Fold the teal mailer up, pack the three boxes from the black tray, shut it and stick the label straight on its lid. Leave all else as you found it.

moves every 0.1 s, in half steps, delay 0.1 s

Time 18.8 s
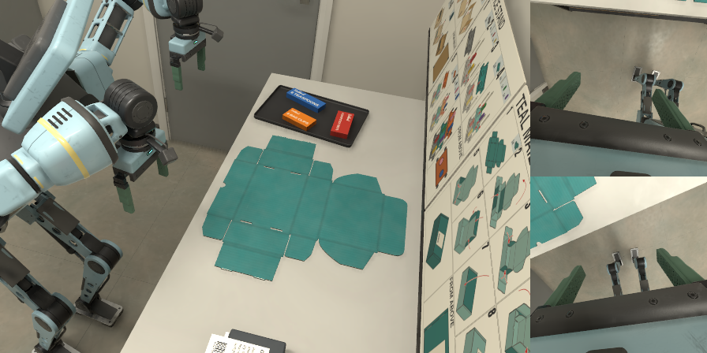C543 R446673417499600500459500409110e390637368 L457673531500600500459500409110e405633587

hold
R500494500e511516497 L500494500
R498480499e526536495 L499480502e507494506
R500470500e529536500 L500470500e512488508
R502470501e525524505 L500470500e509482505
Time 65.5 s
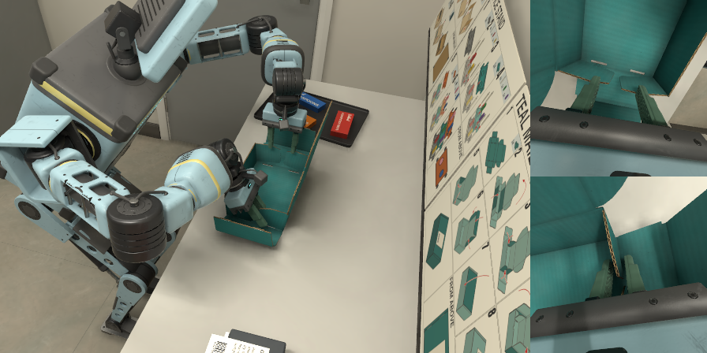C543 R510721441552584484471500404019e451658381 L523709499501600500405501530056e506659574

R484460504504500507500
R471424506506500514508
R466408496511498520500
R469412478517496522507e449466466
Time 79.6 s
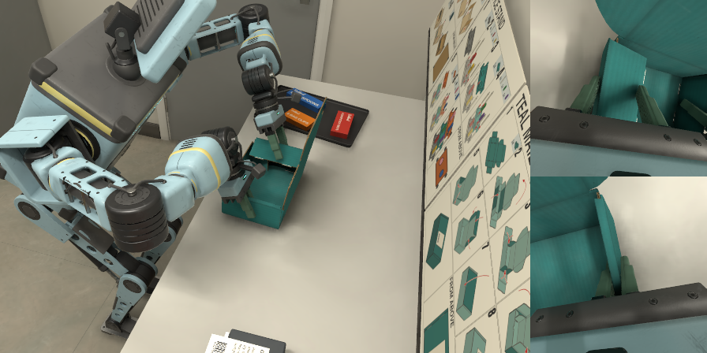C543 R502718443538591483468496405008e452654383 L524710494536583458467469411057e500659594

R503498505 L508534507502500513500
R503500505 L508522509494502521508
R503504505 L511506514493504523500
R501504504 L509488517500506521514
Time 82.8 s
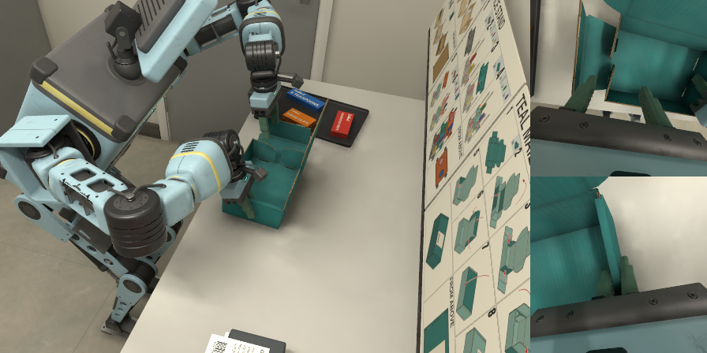C543 R502719444536593488468501405008e451655381 L515690499517598493468498405061e500641580

R502510501499500496500 L545498572479500502500
L544504569476500503500
L543512567474498503500
L535522552472498502500
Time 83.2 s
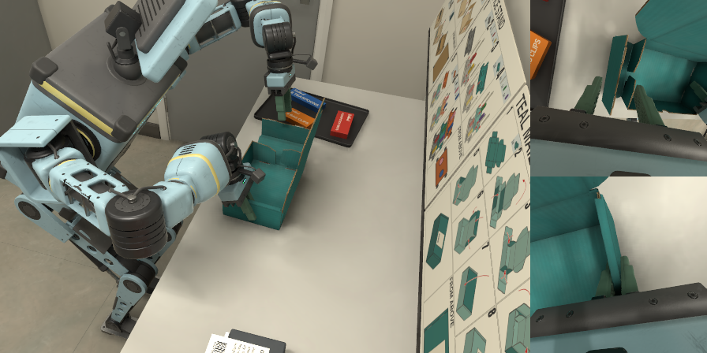C543 R502720444539591488468501405008e451656381 L527690517515595474468480407050e492652605

L526530533470498504500
L516536517468496503500
L509540505468496503503
L506540500466496502500e468532538
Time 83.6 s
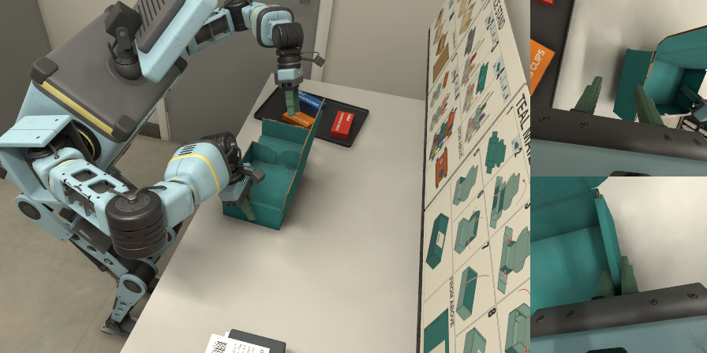C543 R502720444539591487468501405008e451656381 L532697524514587453471458414050e485662617

L506536500468496501500e471528535
L502522501481496501500
hold
hold
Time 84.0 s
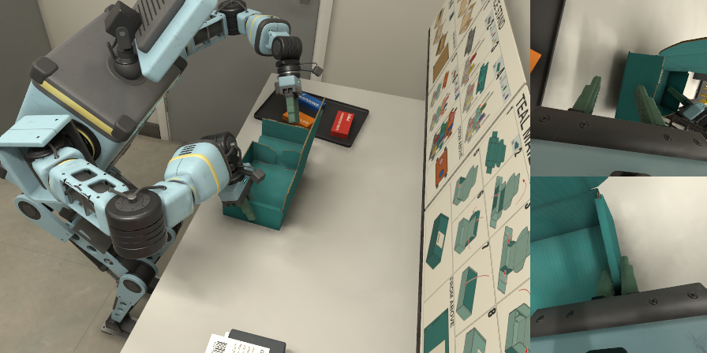C543 R502720444539591487468500405008e451656381 L532703524515577438473443422053e481666621

hold
hold
L496516486486500506500
L491532468472500510506
L483534451472498510500
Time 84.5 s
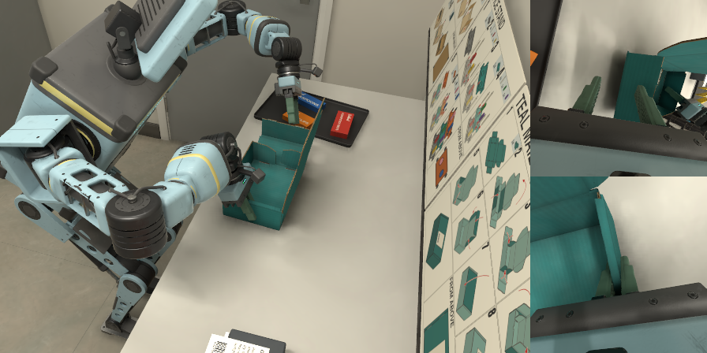C543 R502720444539591487468501405008e451656381 L532706521513573433475437427054e481669622

L477524437479498506503
L473510427
L475498428501500498500
L478496435514500494500e544472450
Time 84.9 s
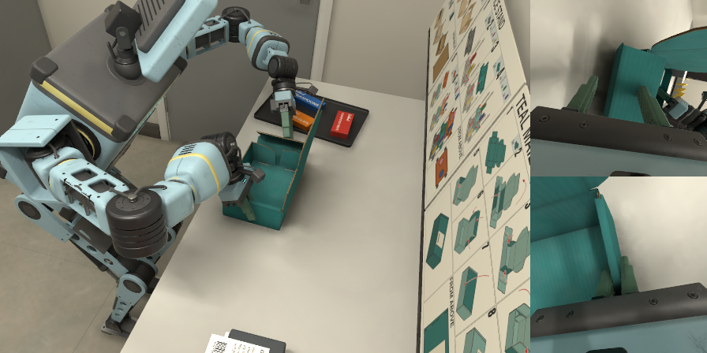C543 R502721444539591487469500405008e451656381 L527710510511565424479427435062e484672619

L482502447528500491497e547456441
L486508463533498487500
L492514477532496482495
L496520486531494480500
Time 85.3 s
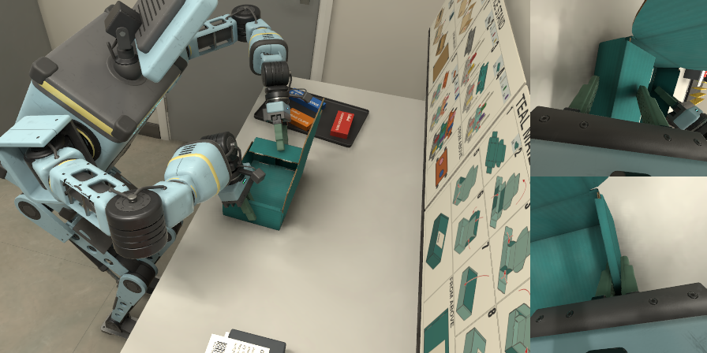C543 R502721444539591487469500405008e451656381 L523710497518577439474443422054e495662604

L498522493531494480500
L499522498532496478500
L500520500529496479500
L499516502520498489497
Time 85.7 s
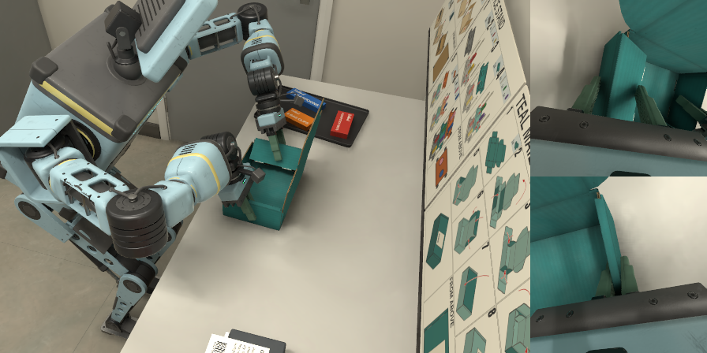C543 R502721444539591486469499405008e451656381 L523713495531584455470464412054e499659596

L501518502
L503518505506500502500
hold
L503516505503500503495
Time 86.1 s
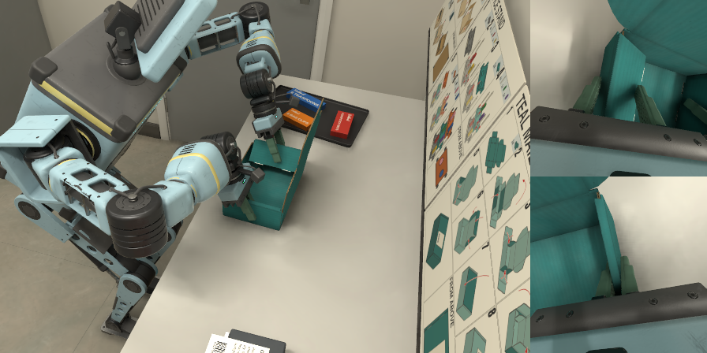C543 R502721444540591486468499405008e451656382 L522713495536585461469471409052e500657593

L501504504496500507500
L499490502486500513500e489502524
L499488498487500509500
L497494495
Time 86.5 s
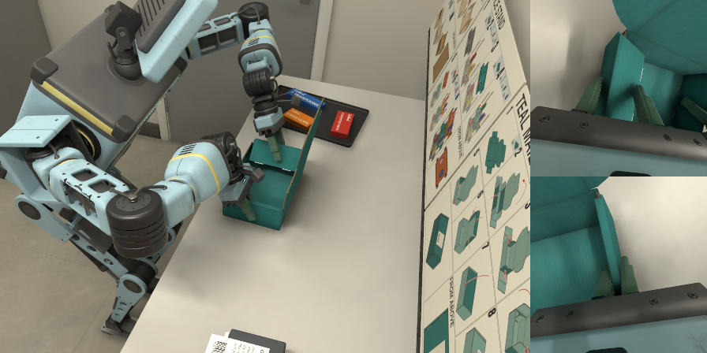C543 R502721444539591487469500405008e451656381 L523712495531584455471464412048e499657596

L497506495505500497500
R499504502 L499514498512500495500
L501518498514500494500
L501520498514500494500
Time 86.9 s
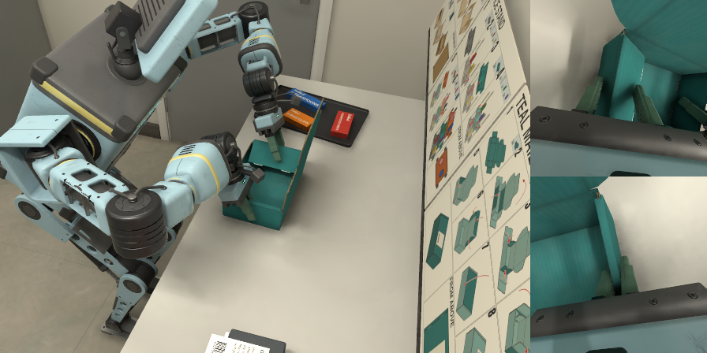C543 R502721444540591486469499405008e451656381 L522713495534585459470469410047e500657593

L501514498509500497500
hold
hold
hold
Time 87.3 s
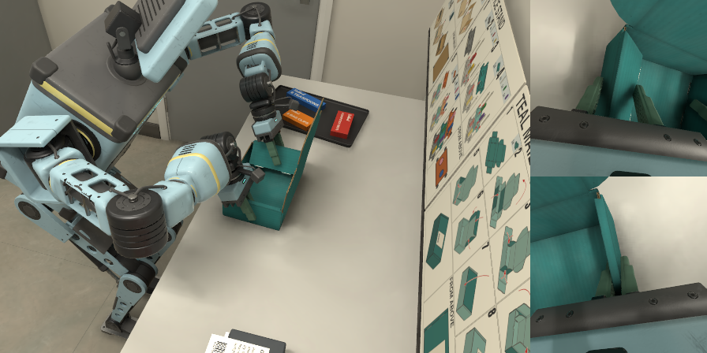C543 R502721444540591486468500405008e451656381 L522715494536586464469474408047e501656590

L502510507511498491500
L504518514523498480490
L506518514528498475491
L506514516530498476482
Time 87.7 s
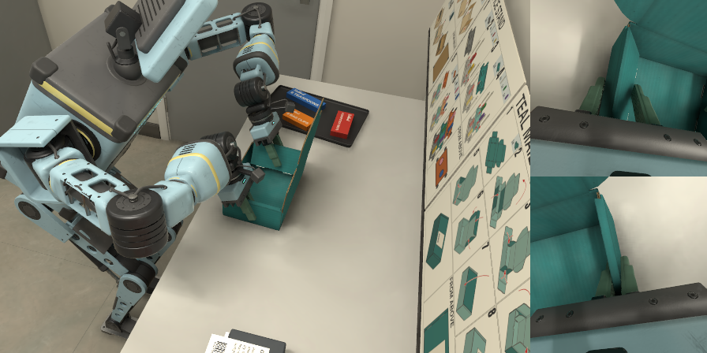C543 R502721444539591486468499405008e451656382 L523718496547585476468491406039e503654585

L505512518530498477500e508480450
L506508516527498479500e507480456
L507502512517500486500e502484473
L504502507507500496500e500494492
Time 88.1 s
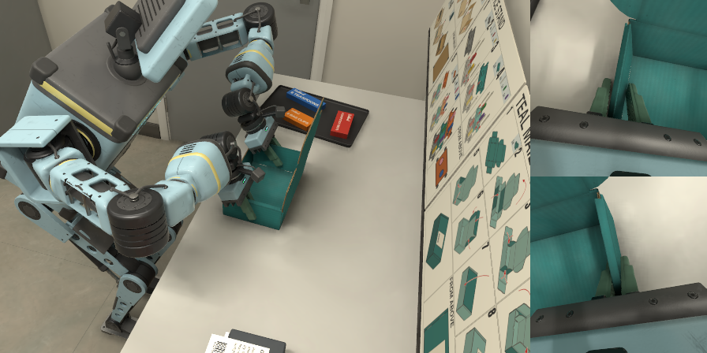C543 R502721444539591487468500405008e452656382 L523719498559580489468511406025e504650576

hold
L503504505
hold
L503502505502498501483
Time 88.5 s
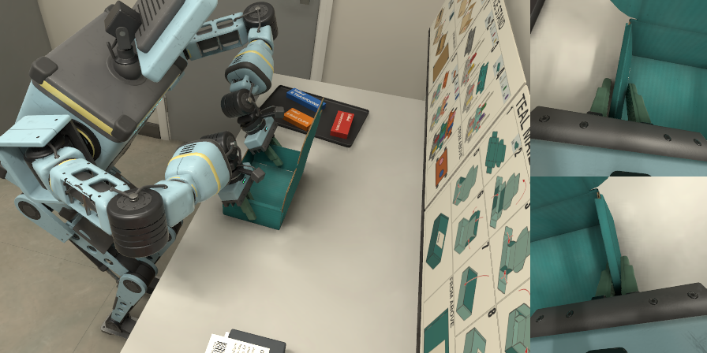C543 R502721444539591487468500405008e451656382 L523719499559580490468512406024e504650576

hold
L501502502
hold
hold
